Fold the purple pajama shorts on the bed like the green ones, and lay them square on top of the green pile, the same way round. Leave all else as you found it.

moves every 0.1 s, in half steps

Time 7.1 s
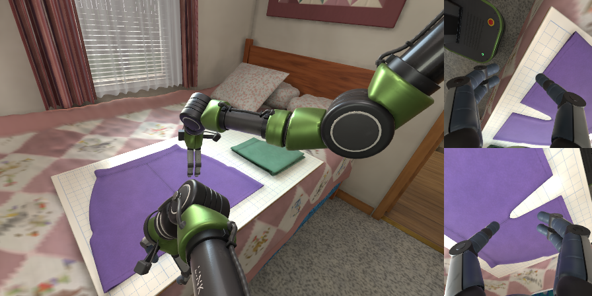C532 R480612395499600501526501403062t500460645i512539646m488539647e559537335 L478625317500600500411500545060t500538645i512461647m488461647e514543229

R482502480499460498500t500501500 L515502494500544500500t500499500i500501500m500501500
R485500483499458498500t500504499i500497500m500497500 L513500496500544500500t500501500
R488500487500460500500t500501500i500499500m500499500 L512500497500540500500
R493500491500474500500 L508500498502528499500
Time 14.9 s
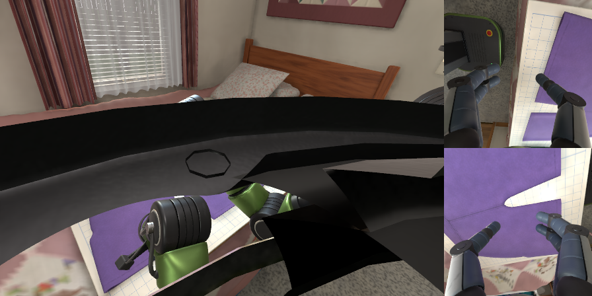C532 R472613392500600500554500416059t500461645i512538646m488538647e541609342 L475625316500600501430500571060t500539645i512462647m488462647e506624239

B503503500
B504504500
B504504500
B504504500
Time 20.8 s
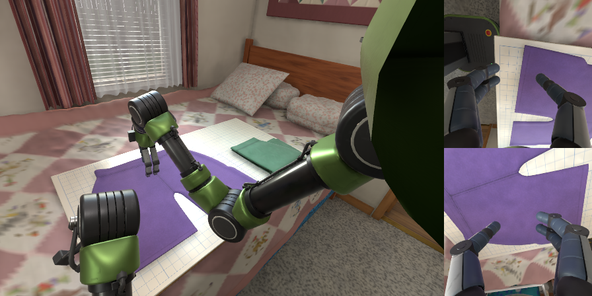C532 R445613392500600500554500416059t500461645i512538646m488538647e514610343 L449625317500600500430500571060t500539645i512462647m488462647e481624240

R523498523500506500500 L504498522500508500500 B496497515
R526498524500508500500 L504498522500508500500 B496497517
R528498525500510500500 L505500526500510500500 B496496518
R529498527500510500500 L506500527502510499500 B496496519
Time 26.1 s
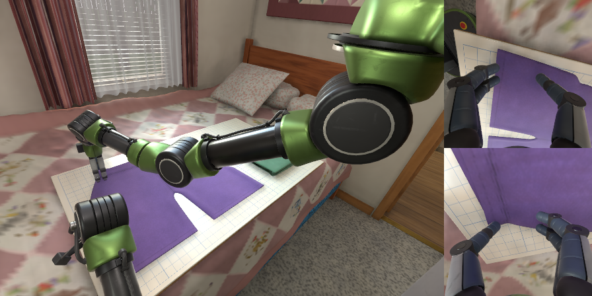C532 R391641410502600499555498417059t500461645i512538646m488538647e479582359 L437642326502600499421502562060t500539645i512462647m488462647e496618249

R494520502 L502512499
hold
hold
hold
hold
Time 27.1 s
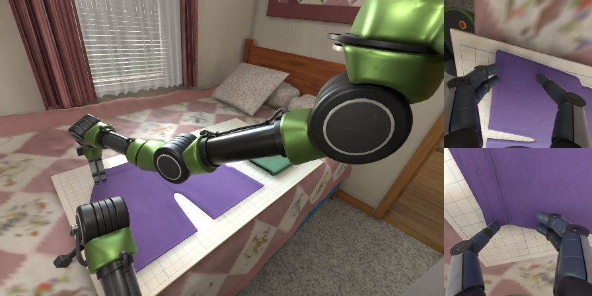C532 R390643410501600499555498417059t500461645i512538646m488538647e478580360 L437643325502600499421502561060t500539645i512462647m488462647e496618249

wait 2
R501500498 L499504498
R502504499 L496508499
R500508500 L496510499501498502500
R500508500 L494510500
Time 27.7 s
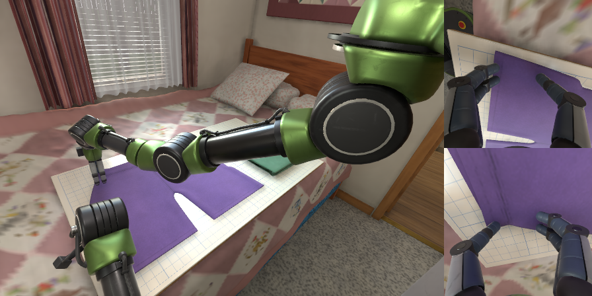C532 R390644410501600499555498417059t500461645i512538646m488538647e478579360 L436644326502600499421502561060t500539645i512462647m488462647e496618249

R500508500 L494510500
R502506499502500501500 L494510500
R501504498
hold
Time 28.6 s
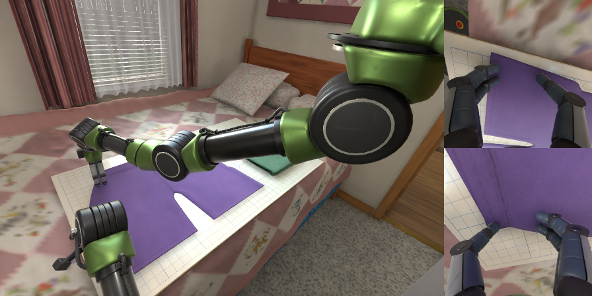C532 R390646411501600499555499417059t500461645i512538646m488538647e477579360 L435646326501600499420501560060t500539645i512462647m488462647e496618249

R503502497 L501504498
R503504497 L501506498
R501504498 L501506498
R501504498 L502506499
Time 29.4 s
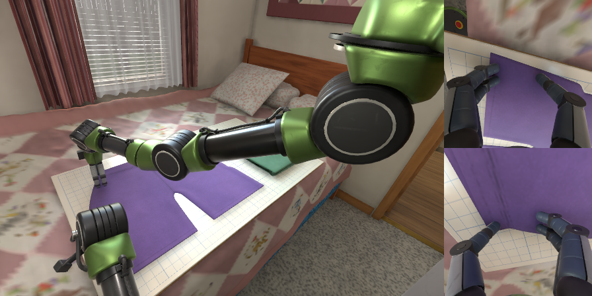C532 R390647411500600499555499417059t500461645i512538646m488538647e477578360 L435648326501600499420502560060t500539645i512462647m488462647e496618248

hold
Li500501500m500501500
R503506497
hold
Ri500500501
Rt500500501
hold
Lm500501500
R503506497
Rt500506499i500495500m500496500 L500504500t500493500i500505500m500505500
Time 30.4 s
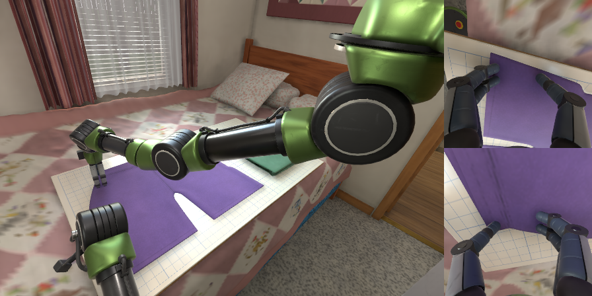C532 R390647411500600500555499417059t500462646i512538647m488538647e477578360 L435648326501600499420502560060t500539645i512462646m488462646e496618249

R505506495t500512498i500491499m500491499 L498504501t500486498i500511499m500511499
R507506494t500521495i500484497m500484497 L498506501t500476494i500519497m500519497
R507504494t500527492i500477495m500478495 L498506501t500472491i500523495m500523495
R507504494t500519494m500483497 L498504501t500481494i500517496m500517496
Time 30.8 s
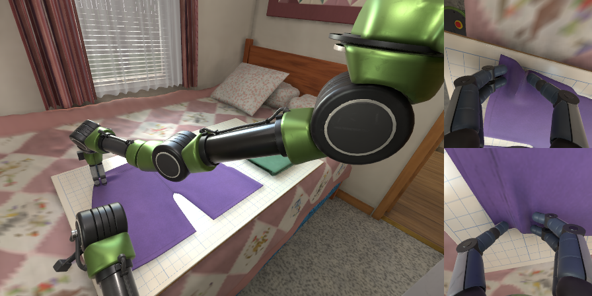C532 R390648410501600499555499417028t500481642i512527645m488524644e477579360 L435648326501600499420501560024t500519641i512478644m488478644e496618249

R505502495t500509498i500487498m500491499 L496502501t500491498i500508499m500509499
R506500492t500497502i500499501m500500501 Lt500503502i500499501m500499501
Rt500488506i500506503m500506503 L498500499t500511505i500492504m500492504
R505500495t500483506i500511503m500511503 L498500501t500516506i500487504m500487504
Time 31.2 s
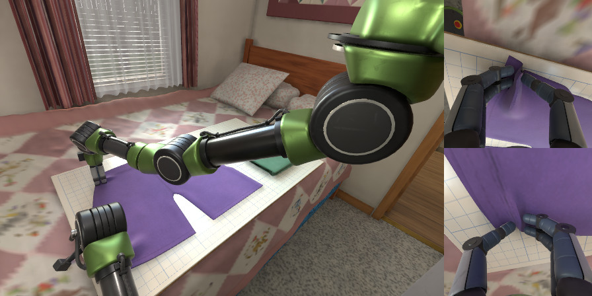C532 R391648409501600499555499417015t500486641i512517644m488517644e478581359 L434648327501600499420501560014t500515641i512484643m488484643e495618249

R505500495i500509503m500509503 L496500501m500490503
R507504494t500488503i500508502m500507502 L498504501t500509503i500490503m500491503
R507506494t500495502i500503501m500502501 L496506501t500504501i500495502m500495502
R507506494t500502500i500499500m500498500 Lt500498500i500499501m500500501
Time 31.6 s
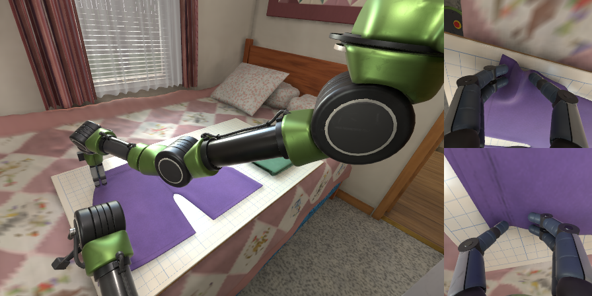C532 R391647409500600500555500417032t500476645i512525646m488525646e479582359 L433648327501600499420501560034t500527646i512476646m488476646e495618250

R507506494t500508499i500494499m500494499 L499508502t500491497i500505499m500505499
R507508494t500516495i500487497m500488497 L497506503t500483494i500511497m500511497
R507506494t500523490i500481494m500481494 Lt500477490i500518494m500518494
R507506494t500521490i500482494m500482494 L496504501t500476489i500521493m500521493
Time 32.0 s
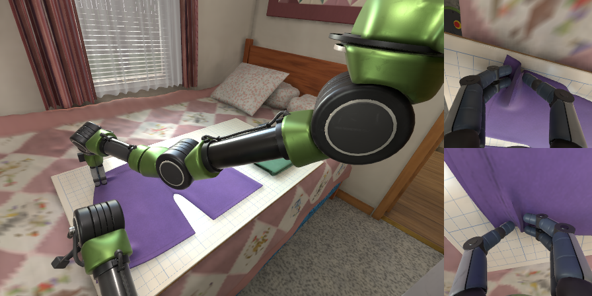C532 R392648408500600499555499417007t500490640i512514644m488514644e480583358 L433648328501600499420502560010t500512641i512485643m488485644e494617251

R505502495t500512495i500488496m500488496 L496502501t500483493
R504500493t500504500i500495499m500494499 L498500501t500491497i500509498m500510497
R504500493t500501502i500497500m500497500 L498502501t500493499i500507499m500508499
R506502492t500502501i500497500 L496504501t500494499m500507499
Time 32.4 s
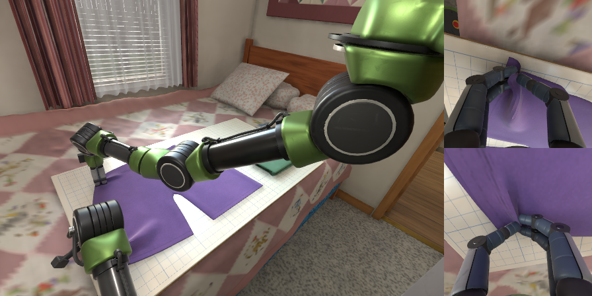C532 R392648407500600499555499417000t500495639i512509643m488509643e480584358 L432649328501600499420501560000t500506639i512490643m488490643e494617251

R507504494t500504500i500495499m500495499 L496506501t500492498i500509498m500509498
R507506494t500505499 L496506501
R505508495t500507498i500492498m500493498 L496506501t500490496i500511497m500512496
R506508492t500510495i500490496m500490496 L496508501t500489495i500512496
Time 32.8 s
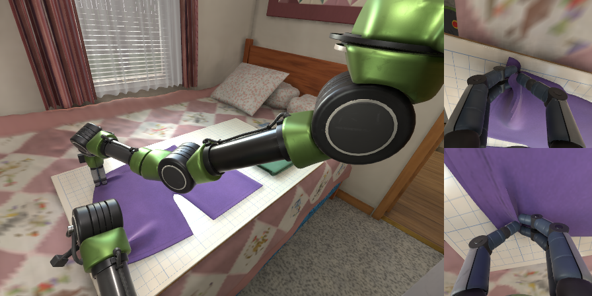C532 R393648407500600500555500417000t500495640i512509644m488509644e481585357 L431648329501600499420501560000t500505641i512491644m488491644e493617251

Rt500513494i500487495m500488495 L497506503t500486493i500514494m500515494
R506506492t500517491i500485493m500485493 L497506503t500484491i500516493m500517493
R506506492t500519489i500483492m500484492 L497506503t500481489i500518491m500519491
Rt500521487i500481491m500482491 L496506501t500480487i500520490m500520490
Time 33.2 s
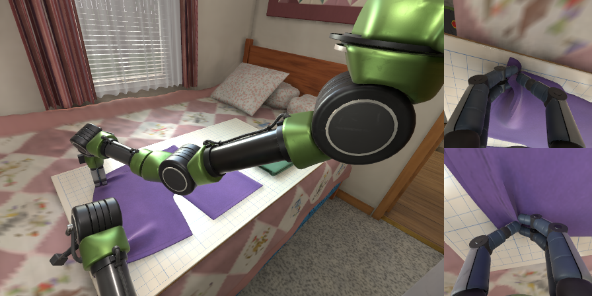C532 R393648406500600500555500417000t500496640i512508644m488507644e482586357 L431648329501600499420501560000t500505641i512492644m488491644e493616252

R507506494 L496504501t500479487m500521490
Rm500482491
Rt500521487i500481490
hold
hold
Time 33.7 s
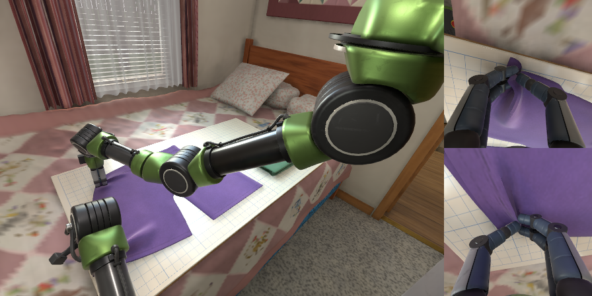C532 R393648406500600500555500417000t500496640i512508644m488507644e482587356 L430648330501600499420501560000t500505640i512492644m488492644e492616252

hold
L499506498
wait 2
R505504496498500501500 L500494500
R505498496497500503500 L502482499
R506492498493500504500 L503466503502500501500
R508484500491500507500 L504452505505500503500
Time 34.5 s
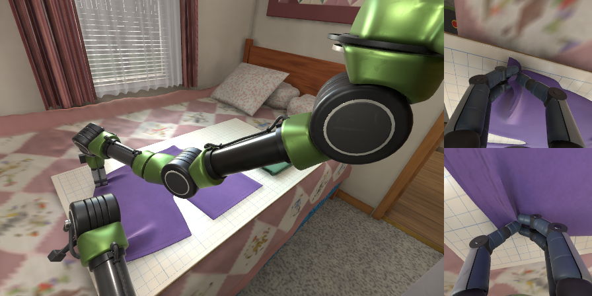C532 R394648405499600497556498417000t500496640i512508644m488507644e483588356 L430645330501600500420501560000t500505640i512493644m488492644e492616253

R509476502490500509500 L507440509505500503500i500519490
R509472502489500512500 L509432510505500503500
R509472502489500512500 L512428513505500503500
R509472504489500512500 L513426515505500503500m500521489
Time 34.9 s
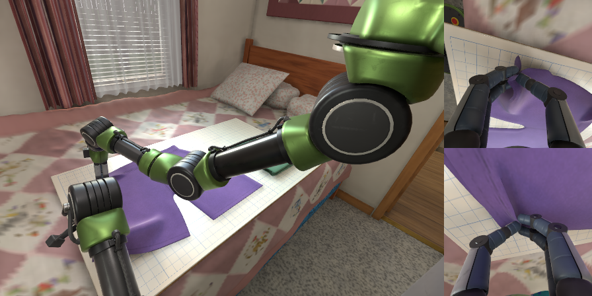C532 R395643406492599490556497417000t500496640i512508644m488507644e486591358 L432633332499600503420497560000t500505640i512493644m488492644e491615255

R509472504489500512500 L516428518505500503500
R509470504489500512500m500482491 L516430520505500503500
R510470506487500512500 L519430522505500503500
R510470506487500512500 L521432523505502503500
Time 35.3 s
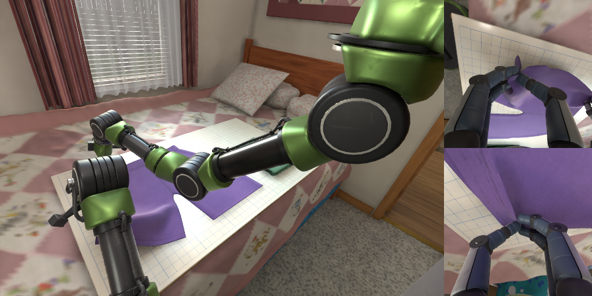C532 R396638407485597483556494417000t500496640i512508644m488507644e489593360 L434621337497600506420494560000t500505640i512493644m488492644e490612260

R512472505487500512500 L524432524505502505500
R512474505489500512500 L526436526
R512472505489500512500i500480490 L527436528505500503500
R510472506489500512500 L527438530505500503500
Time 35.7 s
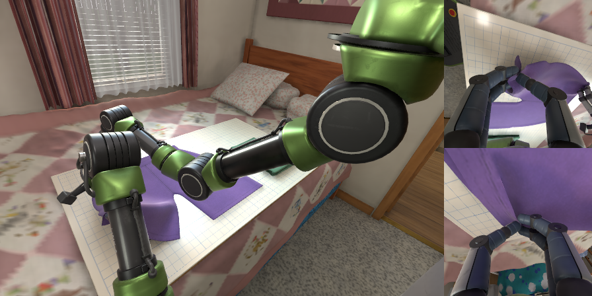C532 R398634408478595476556492418000t500496640i512508644m488507644e492595362 L438609342495599509421490561000t500505640i512493644m488492644e489609266

R510472506487500512500 L530440531505500503500
R512472505487500512500 L532442532505500503500
R512474505489500512500 L535442534505500503500
R512474507489500512500 L535444536505500505500
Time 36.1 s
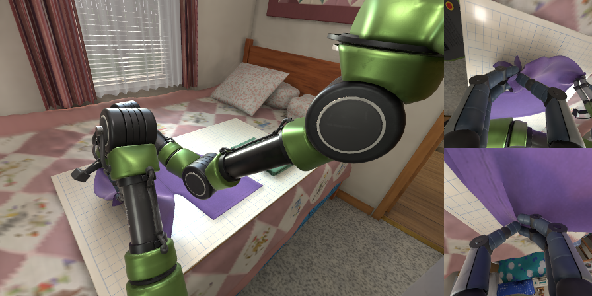C532 R399629409471591469557490418000t500496640i512508644m488506644e495596364 L444599348493599511421487560000t500505640i512493644m488492644e490605273

R512476507489500512500 L536448538505500505500
R512476507489500512500 L536452538505500503500
R512478507489500512500 L535458534505500503500
R512480505490500509500 L532464531505500503500
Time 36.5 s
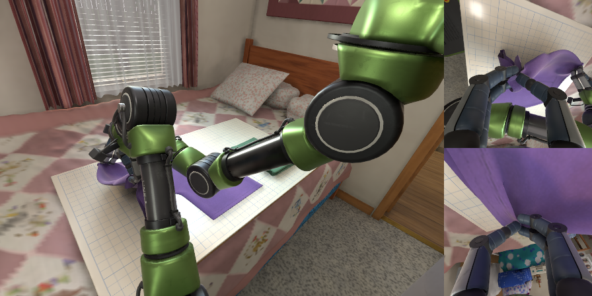C532 R401626411465586463558489419000t500496640i512508644m488506644e498597366 L450591355490599514422484560000t500505640i512493644m488492644e491601280

R509482504491500507500 L526472524505500503500
R507486502495500505500 L520478519
L513486511
R504494499499500502500
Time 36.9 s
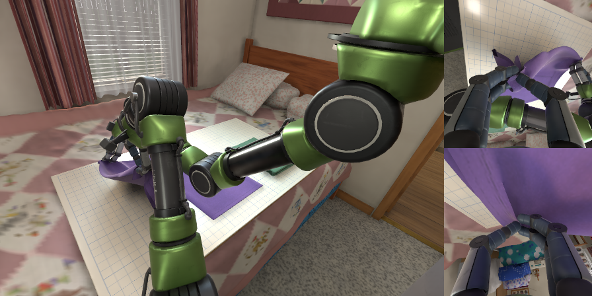C532 R402624411462584461558488419000t500496640i512508644m488506644e499597367 L453588359490598516422482560000t500505640i512493644m488492644e493598283

R501496498
hold
hold
hold
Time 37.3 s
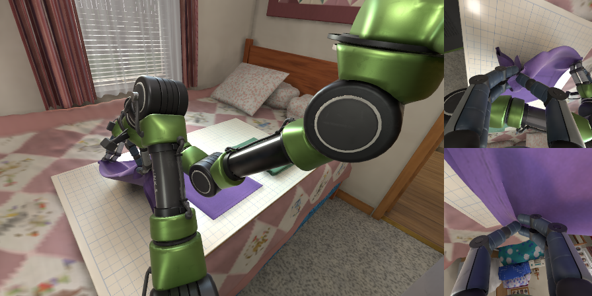C532 R402624411462584460558488419000t500496640i512508644m488506644e499597367 L453588359490598516422482560000t500505640i512493644m488492644e493598283

hold
hold
hold
hold
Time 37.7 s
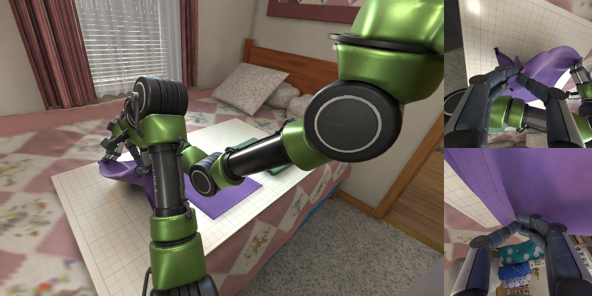C532 R402624411462584460558488419000t500496640i512508644m488506644e499597367 L453588359490598516422482560000t500505640i512493644m488492644e493598283

hold
hold
hold
hold
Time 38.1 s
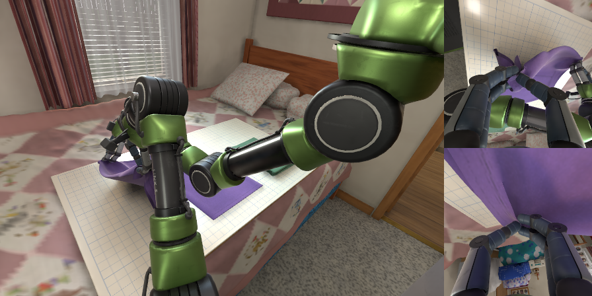C532 R402624411462584460558488419000t500496640i512508644m488506644e499597367 L453588359490598516422482560000t500505640i512493644m488492644e493598283

hold
hold
hold
hold
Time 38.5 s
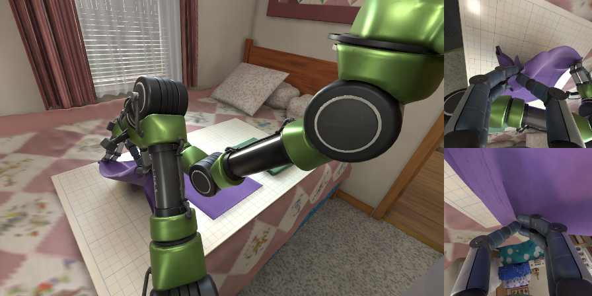C532 R402624411462584460558488419000t500496640i512508644m488506644e499597367 L453588359490598516422482560000t500505640i512493644m488492644e493598283

hold
hold
hold
hold
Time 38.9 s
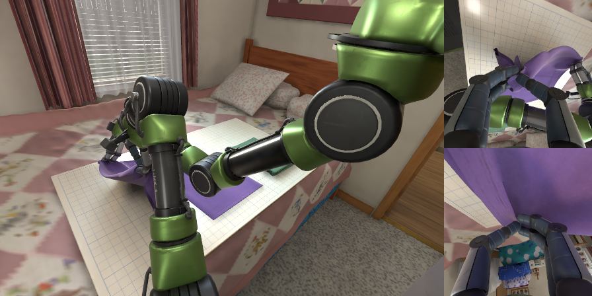C532 R402624411462584460558488419000t500496640i512508644m488506644e499597367 L453588359490598516422482560000t500505640i512493644m488492644e493598283

hold
hold
L503500497
R504494501499500502500 L510510497502500499500
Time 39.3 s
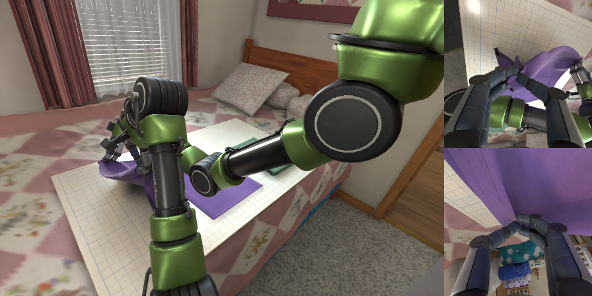C532 R402624411462583460558488419000t500496640i512508644m488506644e499597367 L453588359490598516422482560000t500505640i512493644m488492644e493598283

R507492504 L518522499
R508490506497500505500 L523532500
R507488504495500505500 L525534501502500499500
R507488504495500505500 L527534499
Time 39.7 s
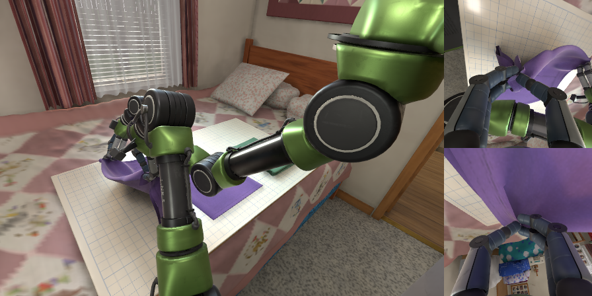C532 R403622413460582458558488420000t500496640i512508644m488506644e500597368 L457594359490598517422482560000t500505640i512493644m488492644e496601280

R508488506495500505500 L525532499504500499500
L518522499
R504494501
hold
